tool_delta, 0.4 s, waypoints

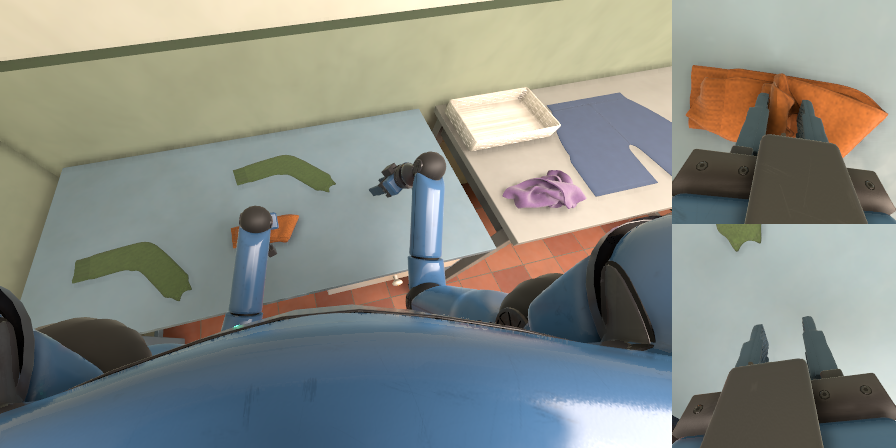R 138 666 467, -39 85 35, 67 0 74, 40. L -240 743 368, -20 90 40, 96 10 25, 34. Base. Camera 1581, 0 90 45, 100 0 0

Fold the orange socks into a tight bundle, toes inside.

R500500500 L509543479 B500500500
